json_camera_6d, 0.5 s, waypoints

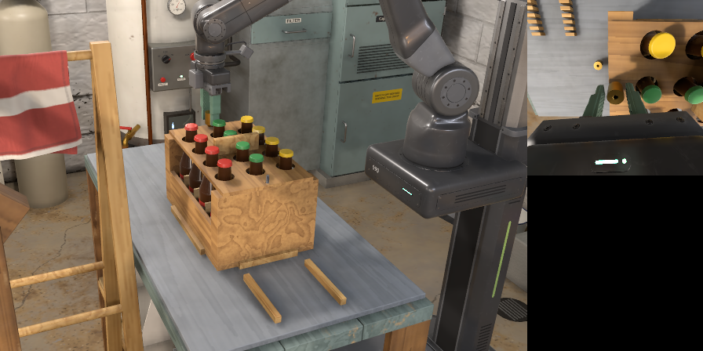R -121 -134 1478, -3 90 44, 51 39 -77, 33. Base. Camera 741, 3 -90 -44
{"arm": {"position": [-0.121, -0.134, 1.478], "rotation": [0.862, -0.202, 0.465, 0.506, 0.394, -0.767], "gripper": 0.033}, "base": [0.000, 0.000, 0.000]}

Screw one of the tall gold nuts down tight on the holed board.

{"arm": {"position": [-0.121, -0.134, 1.477], "rotation": [-0.066, -0.446, 0.893, 0.997, -0.003, 0.072], "gripper": 0.033}, "base": [0.000, 0.000, 0.000]}
